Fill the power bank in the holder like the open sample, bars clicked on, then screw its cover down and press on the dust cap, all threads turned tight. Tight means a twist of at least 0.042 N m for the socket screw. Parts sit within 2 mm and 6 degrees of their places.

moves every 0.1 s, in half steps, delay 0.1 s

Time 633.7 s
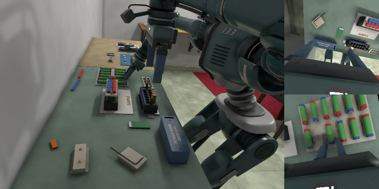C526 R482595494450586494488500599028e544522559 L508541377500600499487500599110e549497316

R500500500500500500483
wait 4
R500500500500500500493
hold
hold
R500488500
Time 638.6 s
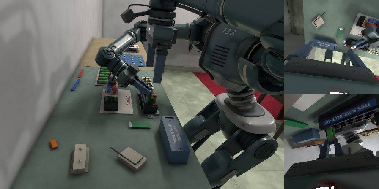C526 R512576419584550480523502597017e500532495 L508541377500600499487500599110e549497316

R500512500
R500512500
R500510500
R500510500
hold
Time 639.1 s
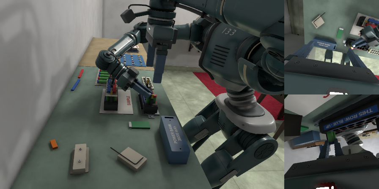C526 R512579419584550480523502597017e500534495 L508541377500600499487500599110e549497316

hold
R500500500500500500510
R500500500500500500505
hold
hold
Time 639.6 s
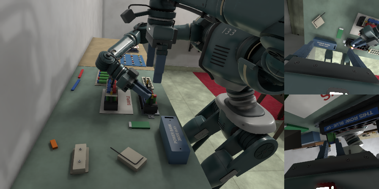C526 R512580419584550480523502597022e500534495 L508541377500600499487500599110e549497316

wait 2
R496488501
R491478504e497480497
R487474511501498506500e498472508
R485480523503496513500e500470518
R474496545505494524500e501464531
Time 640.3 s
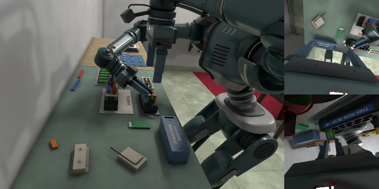C526 R510576420584551480522502598022e499531495 L508541377500600499487500599110e548497316

R462512567506492536500
R447520591508490549500
R437524607510488556503
R432524612509488559500
R432524614507486563500e534458585
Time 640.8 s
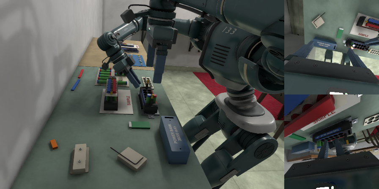C526 R499579440560579490514502599023e502520510 L508541377500600499487500599110e548497316

R429520615505486562500e544464590
R427518615505486562500e552472589
R428518613505488562500
R428516611503488562500
R429512607499488561500
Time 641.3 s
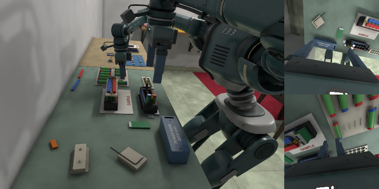C526 R479585471506600498501502600025e515512534 L508541377500600500487500599110e549497316

R432512604499488559500
R441508589498488553500
R453506574499490543503
R466504550500494529500
R479502530500498518500
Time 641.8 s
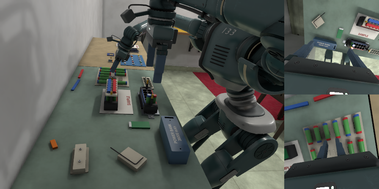C526 R463587497457590494489501599028e535518554 L508541377500600500487500599110e549497316

R491502514
R497500503500500502500
hold
hold
R500500500
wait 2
R500508500
